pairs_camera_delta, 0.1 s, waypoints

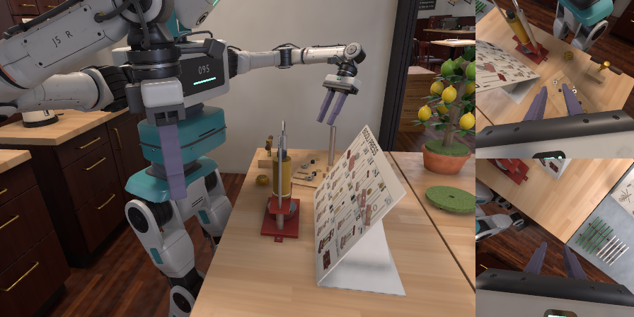R -97 39 471, 6 91 40, 29 37 -88, 42. L 325 -142 1104, -38 92 12, -51 -32 80, 39. Base. Camera 571, -6 -91 -41

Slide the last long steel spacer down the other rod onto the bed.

R: position x=+0 y=+0 z=+1 rotation rx=+0.0 ry=+0.0 rz=+0.1 | L: position x=+39 y=-12 z=+41 rotation rx=+0.7 ry=-1.3 rz=-0.7 | base forward=+0 left=+0 turn_left=+0.0
